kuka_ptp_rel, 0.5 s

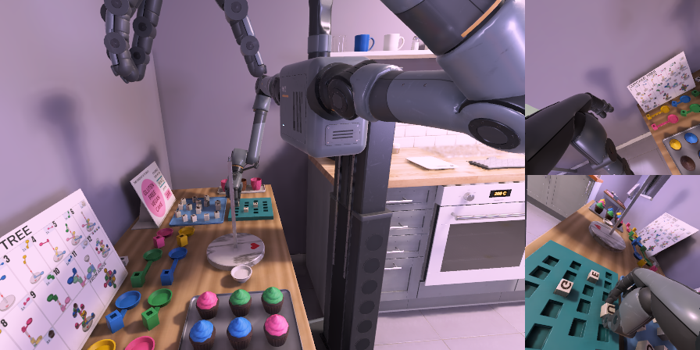R joints -5 99 -70 109 15 22 20, 261 -397 40, 1 0 -100, 50 87 1, 6, tips 17 30 123, 25 60 125, 6 45 64, -13 42 57. L joints -23 81 67 122 95 -97 20, 391 463 571, 0 0 -100, -100 0 0, 96, tips 17 13 122, 29 -106 123, 6 -107 125, -18 -107 121. Torso joints 790. Base. Camera 395 752 549, -21 -93 -31, -97 23 -3

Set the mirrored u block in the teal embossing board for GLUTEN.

R: PTP_REL {A1 0.14, A2 -0.52, A3 -0.15, A4 -0.50, A5 -0.25, A6 -0.01, A7 0.11}
R: GRIP(7.8)
R: SET_thumb({thumb_x -3.2, thumb_y -13.9, thumb_z 3.0})
R: SET_index({index_x 1.0, index_y 12.5, index_z 4.0})
